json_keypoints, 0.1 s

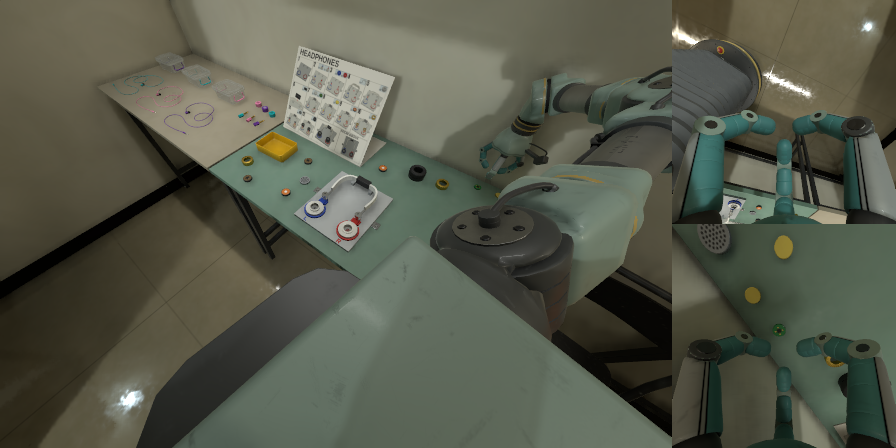R 160 -783 83, 0 1 -100, 75 66 0, 32, tips 0 -24 133, 21 12 133, -21 12 133. L 314 368 200, 0 0 -100, 42 91 0, 22, tips 0 19 133, 17 -10 132, -17 -9 133. Base. Head -41 55. Camera 77 -49 584, 43 -37 -82, -66 -75 0
{"right": {"points": [160.4, -783.8, 203.0, 140.7, -800.5, 83.0, 179.8, -765.9, 83.1], "thumb": [0.0, -24.4, 132.6], "index": [20.6, 11.8, 132.9], "middle": [-21.1, 11.9, 132.7]}, "left": {"points": [314.4, 368.1, 319.8, 323.2, 387.3, 199.8, 305.3, 349.0, 199.8], "thumb": [0.0, 19.1, 132.6], "index": [16.7, -9.5, 132.4], "middle": [-16.7, -9.3, 132.9]}, "base": [0.0, 0.0, 0.000], "head": [-0.718, 0.967]}

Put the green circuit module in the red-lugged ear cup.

{"right": {"points": [161.3, -784.7, 195.3, 141.7, -801.3, 75.3, 180.6, -766.8, 75.4], "thumb": [0.0, -24.6, 133.0], "index": [21.6, 11.8, 132.9], "middle": [-21.0, 12.6, 132.3]}, "left": {"points": [314.4, 368.2, 319.8, 323.2, 387.3, 199.8, 305.2, 349.0, 199.8], "thumb": [0.0, 18.1, 132.7], "index": [16.8, -9.6, 132.4], "middle": [-16.4, -9.1, 132.8]}, "base": [-0.1, 0.0, 0.000], "head": [-0.716, 0.967]}
